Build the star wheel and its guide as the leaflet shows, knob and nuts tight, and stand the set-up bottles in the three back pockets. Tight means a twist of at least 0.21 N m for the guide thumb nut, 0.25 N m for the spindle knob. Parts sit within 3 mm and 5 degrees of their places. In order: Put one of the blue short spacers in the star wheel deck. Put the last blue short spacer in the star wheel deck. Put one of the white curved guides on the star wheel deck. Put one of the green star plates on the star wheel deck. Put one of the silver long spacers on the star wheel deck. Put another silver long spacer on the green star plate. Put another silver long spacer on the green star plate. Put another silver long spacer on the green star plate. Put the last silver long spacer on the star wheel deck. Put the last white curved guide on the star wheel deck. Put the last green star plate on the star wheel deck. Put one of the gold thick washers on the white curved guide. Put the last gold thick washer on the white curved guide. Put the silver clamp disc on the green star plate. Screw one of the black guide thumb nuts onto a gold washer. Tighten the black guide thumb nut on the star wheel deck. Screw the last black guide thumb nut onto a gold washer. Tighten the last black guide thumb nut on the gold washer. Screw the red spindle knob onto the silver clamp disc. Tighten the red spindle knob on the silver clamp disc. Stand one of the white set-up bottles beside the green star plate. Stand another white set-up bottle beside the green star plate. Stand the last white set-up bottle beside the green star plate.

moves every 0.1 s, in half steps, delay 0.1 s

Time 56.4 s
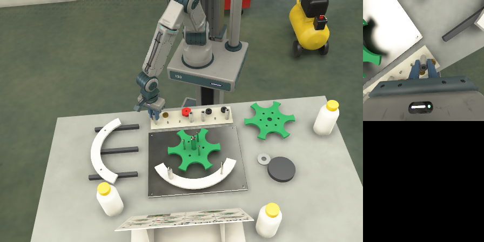C552 R450802490499600499412500548019e494677534

R536430451501506501500
R551444433501508501500
R561456423501508499500
R564462420500508497500
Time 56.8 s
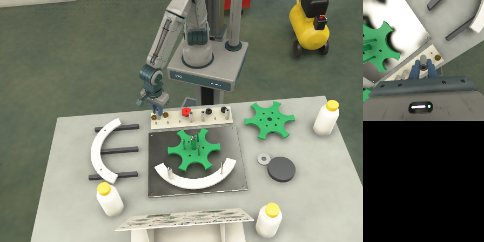C552 R458789481499600500414499551019e499675537

R562466419500508500500
R564466417500508500500
R565468418500508500500e535522467
R563472421499508499500
